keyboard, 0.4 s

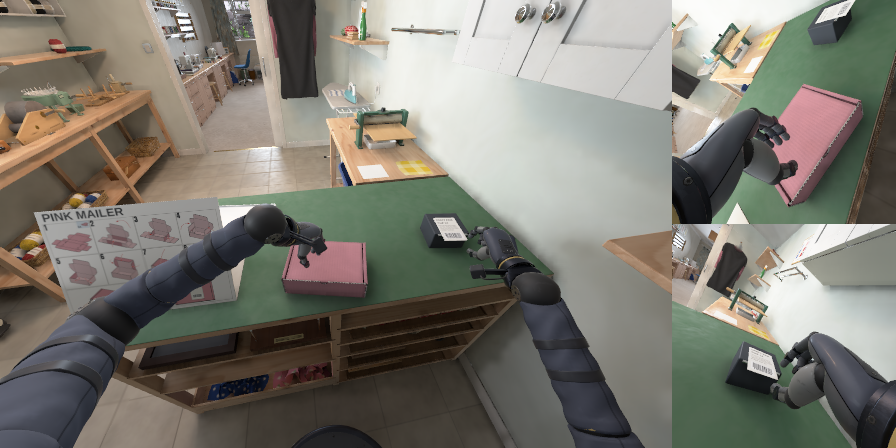R 396 479 450, -2 77 64, 17 -63 76, 17, tips 15 24 124, 16 68 125, 6 43 73, -10 40 65, -22 39 59. L -65 466 388, 0 100 0, -47 0 -88, 33, tips 15 -23 124, 21 -71 125, 4 -71 125, -12 -72 121, -27 -74 109. Base. Head -3 42. Camera 604, 0 67 74, 100 0 0

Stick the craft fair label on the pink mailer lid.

R> d3 f34 w33 i5 e1 x2 index 0 -1 0 middle 0 1 1 ring 0 0 1 little -1 0 1
